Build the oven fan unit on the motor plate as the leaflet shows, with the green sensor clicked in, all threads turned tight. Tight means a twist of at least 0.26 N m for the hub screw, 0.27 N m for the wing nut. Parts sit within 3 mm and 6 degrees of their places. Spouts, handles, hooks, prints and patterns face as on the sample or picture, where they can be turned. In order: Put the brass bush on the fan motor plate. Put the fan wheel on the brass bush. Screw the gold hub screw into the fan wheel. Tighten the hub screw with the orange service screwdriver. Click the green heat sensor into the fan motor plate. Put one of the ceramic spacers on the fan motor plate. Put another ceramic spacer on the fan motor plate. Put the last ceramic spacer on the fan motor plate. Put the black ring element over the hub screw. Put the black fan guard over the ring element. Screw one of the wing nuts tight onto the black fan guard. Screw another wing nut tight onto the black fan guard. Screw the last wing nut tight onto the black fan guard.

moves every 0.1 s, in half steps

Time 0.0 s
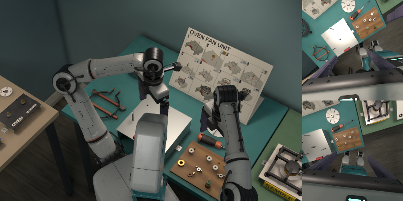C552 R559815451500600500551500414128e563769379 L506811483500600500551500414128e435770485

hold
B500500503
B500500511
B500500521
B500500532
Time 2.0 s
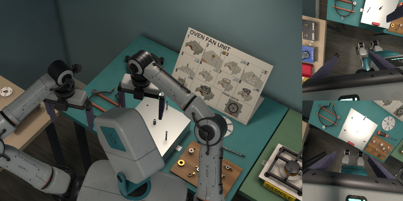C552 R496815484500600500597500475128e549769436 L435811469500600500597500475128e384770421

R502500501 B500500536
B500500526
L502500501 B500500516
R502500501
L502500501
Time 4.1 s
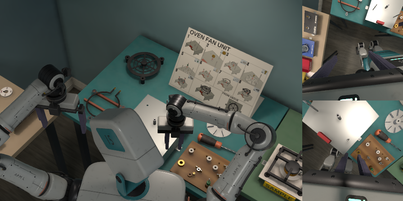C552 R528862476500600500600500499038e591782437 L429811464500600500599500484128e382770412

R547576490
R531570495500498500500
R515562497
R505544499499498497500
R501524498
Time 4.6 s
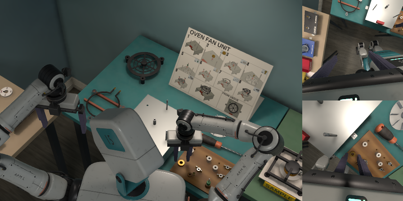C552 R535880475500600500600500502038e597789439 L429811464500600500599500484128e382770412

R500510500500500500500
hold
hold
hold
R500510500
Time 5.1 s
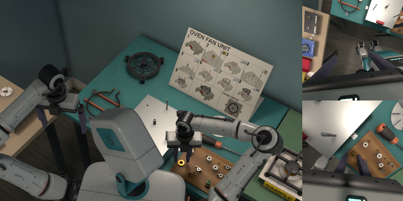C552 R535882475500600500600500502038e597790439 L429811464500600500599500484128e382770412

R500522500
R498526499e493502508
R498522499
R500516500
R502512501
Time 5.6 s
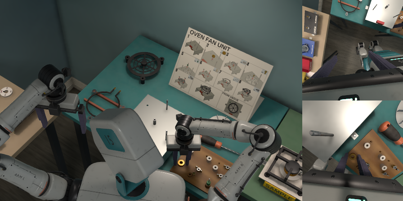C552 R535888475500600500600500502038e596791441 L429811464500600500599500484128e382770412

hold
hold
hold
R500500500500500500463
hold
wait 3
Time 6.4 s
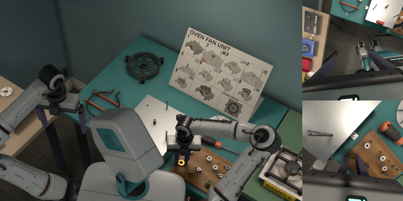C552 R536888475500600500600500502026e596791442 L429811464500600500599500484128e382770412

hold
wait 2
R500474500
R500446500
R498426499
R498420499e499472474
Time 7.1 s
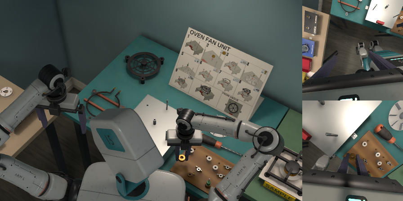C552 R535876475500600500600500502026e597789438 L429811464500600500599500484128e382770412

R500418500e497470473
R500418500
R499418502
R496420507
R481434528
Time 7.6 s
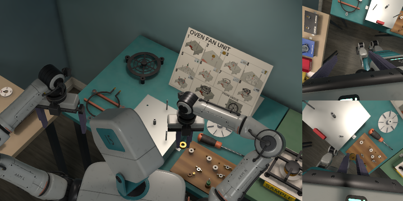C552 R535853476500600500600500502026e596782432 L429811464500600500599500484128e382770412

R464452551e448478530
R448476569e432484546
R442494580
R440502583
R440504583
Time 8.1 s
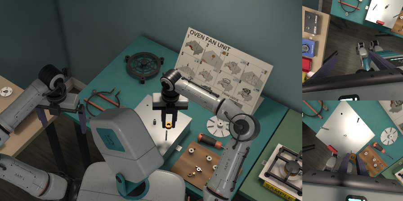C552 R520848496500600499600500502026e578780446 L429811464500600500599500484128e382770412

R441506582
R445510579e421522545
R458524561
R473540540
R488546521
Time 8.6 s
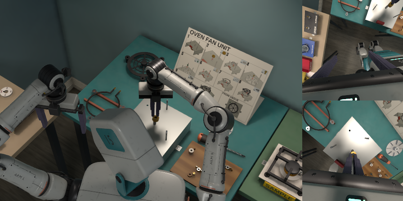C552 R508855512500600499600500502000e560787458 L429811464500600500599500484128e382770412

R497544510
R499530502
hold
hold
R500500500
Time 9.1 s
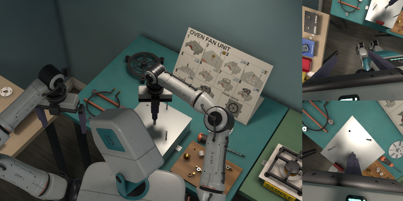C552 R508860513500600500600500502000e560790459 L429811464500600500599500484128e382770412

hold
R500500500500500500540
R500500500500500500540
R500500500500500500540
R500500500500500500540
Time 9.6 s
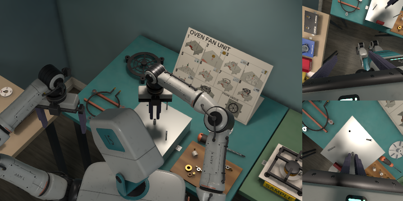C552 R508860513500600500600500502026e560790459 L429811464500600500599500484128e382770412

R500500500500500500540
R500500500500500500528
hold
hold
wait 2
R503474495500498500500
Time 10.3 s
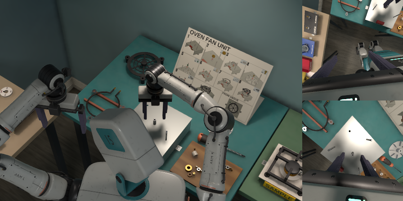C552 R508859513500600500600500503064e560790459 L429811464500600500599500484128e382770412

R511450485500494500473
R531452462500482500500
R549472438500472500500e569472461
R558486427500468500500e582478455
R560494424498466499500e583490453
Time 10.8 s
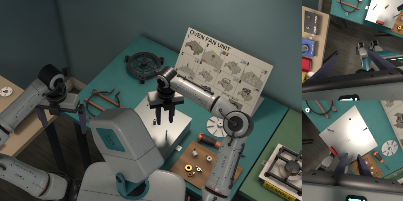C552 R519850498500600501597500525037e574784451 L429811464500600500599500484128e382770412

R560498424498464499500e581498452
R560500424497464501500e579504451
R561500422497466501500e577510447
R563502423498466499500e573516445
R559510426498466499500e568522447
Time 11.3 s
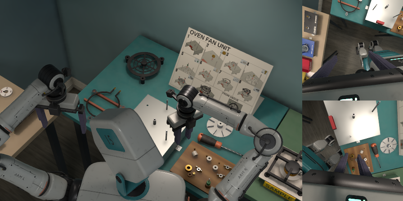C552 R536850477500600501583500555037e596785436 L429811464500600500599500484128e382770412

R553522432498470499500
R538548455498480499500
R516572479498490499500
R506586494
R501586498e504524516
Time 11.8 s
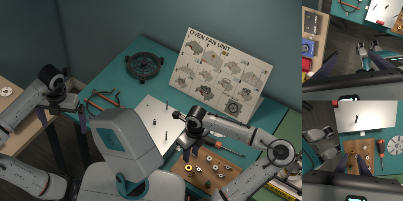C552 R543868469500600500575500566037e607794430 L429811464500600500599500484128e382770412

R501578498e500520516
R500566500e502522517
R500548500e503516511
R500528500
R500512500
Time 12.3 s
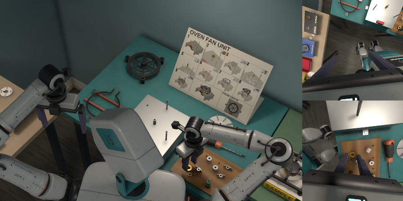C552 R543882469500600500575500566037e608799434 L429811464500600500599500484128e382770412

hold
hold
R500516500
R497532501
R498530499
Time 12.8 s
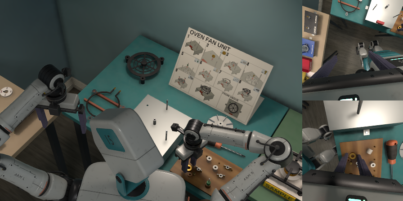C552 R543886469500600500575500566037e608800435 L429811464500600500599500484128e382770412

R500522500500498500500
R500512500
hold
hold
R500500500500500500463
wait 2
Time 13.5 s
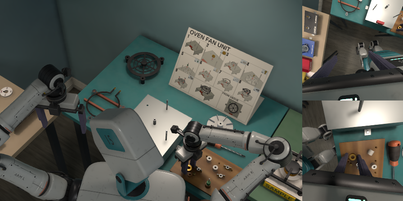C552 R543888469500600500575500566033e608802436 L429811464500600500599500484128e382770412

hold
hold
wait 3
R500470500
R500440500
R500422500e499468478
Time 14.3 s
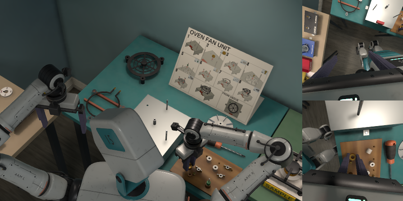C552 R543882469500600500575500566024e608800434 L429811464500600500599500484128e382770412

R500414500e495466476
R500410500e493468480
R500412500e491470483
R496412507e484470491
R488418516e476470502
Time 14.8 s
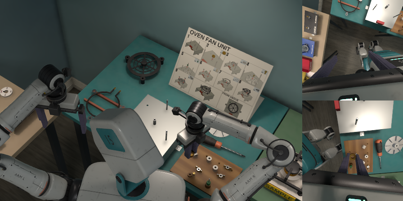C552 R542857469500600500575500566024e606791429 L429811464500600500599500484128e382770412

R467444541e457470531
R445472567e437474556
R436490583e427484566
R434498587e423492566
R434502587e420500562
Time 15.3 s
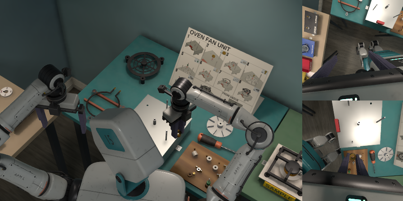C552 R528848487500600499575500566024e588785443 L429811464500600500599500484128e382769412

R433502588e416506558
R433502588e411512555
R436506583e411518550
R448522567e429524540
R463540548e452526530
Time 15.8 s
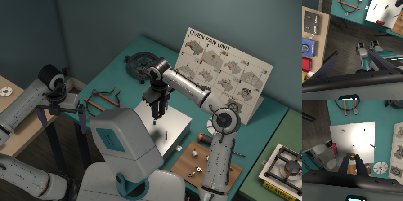C552 R510850509500600499575500566024e564789458 L429811464500600500599500484128e382770412

R481546528e482522520
R496546511e500518512
R501538503e506514506
R500526500e505508503
R500512500
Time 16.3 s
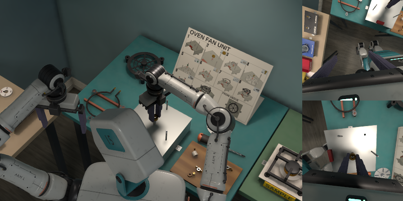C552 R508861513500600500575500566024e562794461 L429811464500600500599500484128e382770412

hold
hold
hold
R500504500
R500510500
R500510500
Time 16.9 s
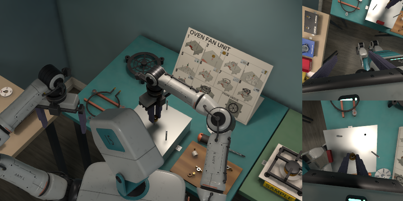C552 R508863513500600500575500566024e563794461 L429811464500600500599500484128e382770412

R500508500
hold
hold
hold
R500518500
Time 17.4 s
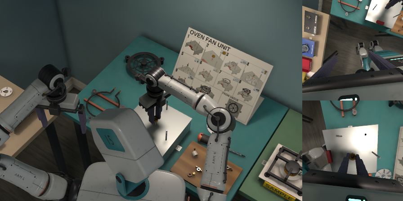C552 R508864513500600500575500566024e563795462 L429811464500600500599500484128e382770412

R500534500
R500532500
R500520500
R500510500
hold
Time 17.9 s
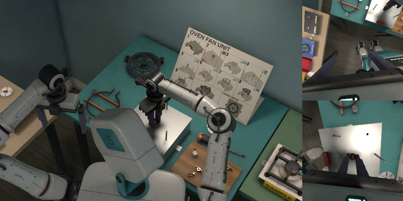C552 R508871513500600500575500566024e564798463 L429811464500600500599500484128e382770412

R500500500
hold
R500500500500500500513
hold
hold
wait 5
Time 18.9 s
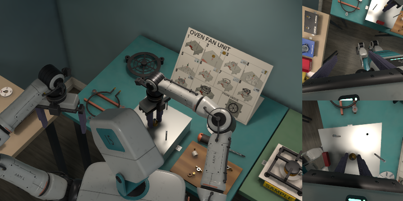C552 R508871513500600500575500566037e564798463 L429811464500600500599500484128e382770412

R500470500
R506442501500500500494e495474488
R535442504500498500500e516476484
R568458509500494500500e540488484
R591486514499492502500e556500484
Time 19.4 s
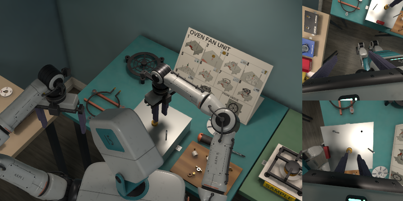C552 R516859514500600500573500568037e568794460 L429811464500600500599500484128e382770412

R601510517498492499500e562512485
R604522516499492497500e562518485
R604524516500490500500e558520483
R605524514500490500500e555520481
R607522515501492498500e549520482
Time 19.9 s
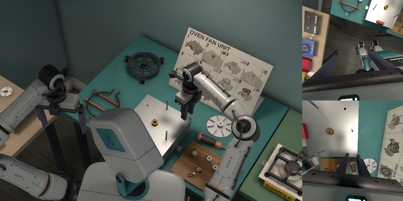C552 R545864518499600500567501574031e585798455 L429811464500600500599500484128e382770412

R606522517501492498500e543522486
R604524516498490499500e536524486
R604524516498490499500e530522487
R598526515501492498500
R576540512501494498500
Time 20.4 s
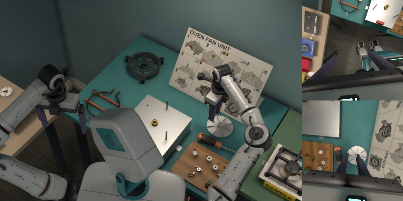C552 R574871523500600499561501580031e595805451 L429811464500600500599500484128e382770412

R551554508
R525548505501498498500
R506532501
R500514500
hold
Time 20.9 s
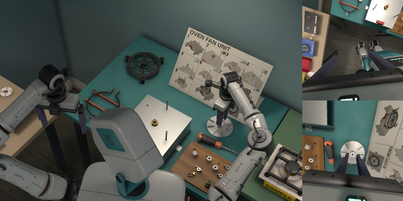C552 R580881524500600500559500581031e598810451 L429811464500600500599500484128e382770412

hold
R497516501
R497530501
R500530500
R500520500e501502498
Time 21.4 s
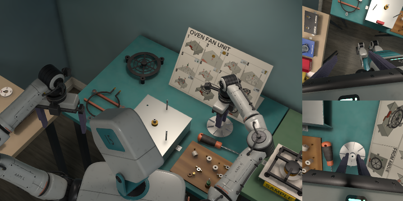C552 R580886524500600500559500581031e598813452 L429811464500600500599500484128e382770412

R500510500
hold
hold
R500500500499498502469
hold
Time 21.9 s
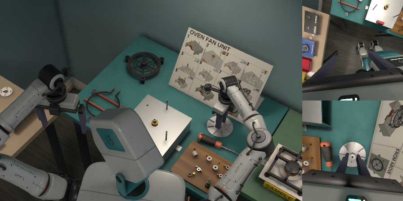C552 R580887524500600499558501581031e598812452 L429811464500600500599500484128e382770412

R500500500500500500500
hold
hold
hold
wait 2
R500472500
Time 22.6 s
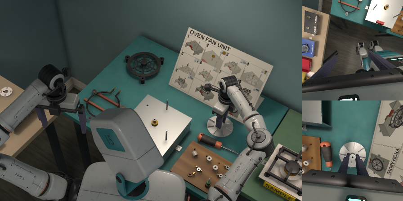C552 R580887524500600499558501581025e598813452 L429811464500600500599500484128e382770412

R500442500
R498422499
R498416499e487464495
R494414499500500500500e481458496
R481416496
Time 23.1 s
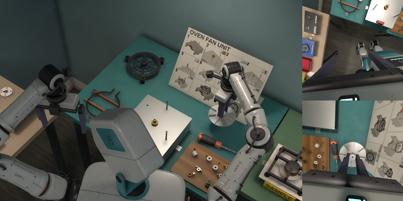C552 R579865524500600500559500581025e595804450 L429811464500600500599500484128e382770412

R453432494
R424450488
R407462485
R402468485500498500500e464472510
R401470484e459472511
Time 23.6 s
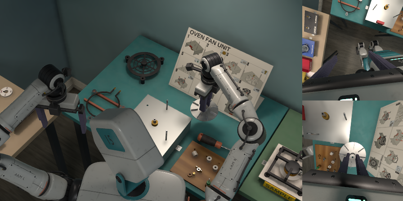C552 R556852520501600500558500582025e588796452 L429811464500600500599500484128e382770412

R401472484e456476512
R400472486e453480514
R400470486e448480514
R401470484e442480513
R399472483499498502500e437484512
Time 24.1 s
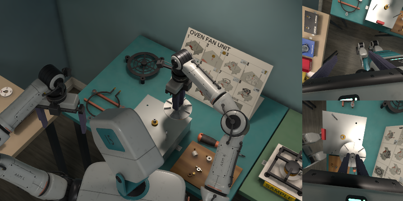C552 R528844516500600500558500582025e573790456 L429811464500600500599500484128e382770412

R400472486e434486510
R404480486e435488509
R425516489
R453554494
R479572497
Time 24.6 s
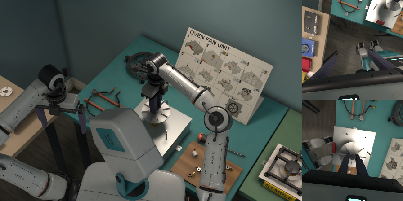C552 R508849513500600499557500582025e560790459 L429811464500600500599500484128e382770412

R494568499
R500550500e511514504
R500530500
R500512500
hold
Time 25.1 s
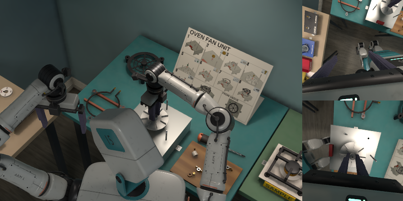C552 R508859513500600499557501582025e562794461 L429811464500600500599500484128e382770412

hold
hold
R500504500
R500510500
R500510500
R501508498
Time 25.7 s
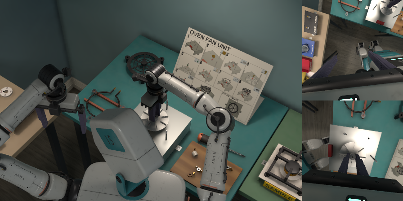C552 R508860513500600500557501582025e562794461 L429811464500600500599500484128e382770412

hold
hold
hold
R499506502
R499514502
R500518500
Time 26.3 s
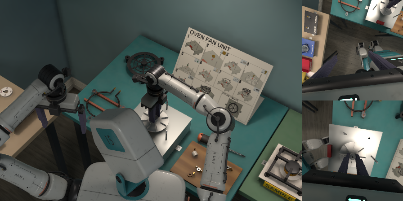C552 R508862513500600499557501582025e563795462 L429811464500600500599500484128e382770412

R500514500
R500506500
hold
hold
R500500500500500500510
R500500500500500500507
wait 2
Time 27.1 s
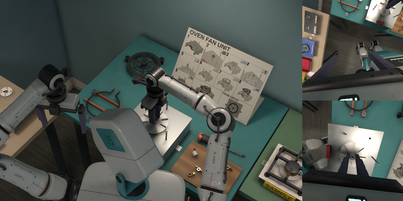C552 R508864513500600499557501582025e563796462 L429811464500600500599500484128e382770412

hold
hold
hold
hold
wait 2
R500474500
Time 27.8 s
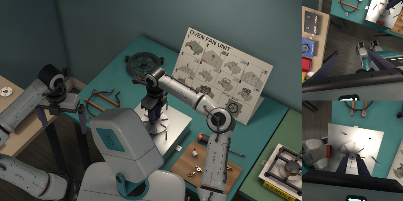C552 R508864513500600499557501582032e563796462 L429811464500600500599500484128e382770412

R502446497500498500489
R513432482500490500500e510466478
R528434463500482500500
R546460444500476500500
R557490429500468500500
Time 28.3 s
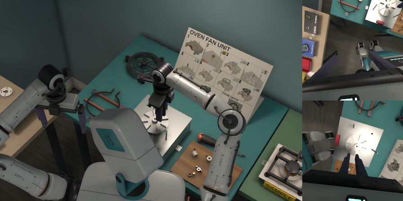C552 R516850503500600500544500590021e571789456 L429811464500600500599500484128e382770412

R560502424500464500500e585494457
R561504422498466499500e580498454
R559502421498466499500e578506453
R561504422498464499500e575512451
R561504422498464499500e572518447
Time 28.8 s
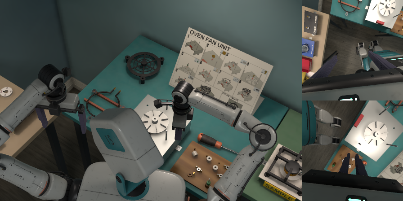C552 R532850482500600501511499599021e594789442 L429811464500600500599500484128e382770412

R561504422497464501500e569522445
R561506422498466499500
R558514427498468499500
R544540444497474498500
R527568465497484498500
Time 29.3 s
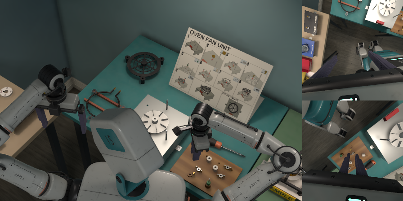C552 R547857464500600501482499598021e611798427 L429811464500600500599500484128e382770412

R513582485498492499500e521534491
R505584496e513530501
R499578497e509528508
R498568499e506526510
R500548500e502518508
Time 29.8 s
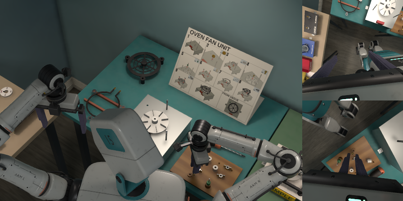C552 R548878462500600500480500598021e614806428 L429811464500600500599500484128e382770412

R500528500
R500512500
R500504500
hold
hold
R506500506499520502500
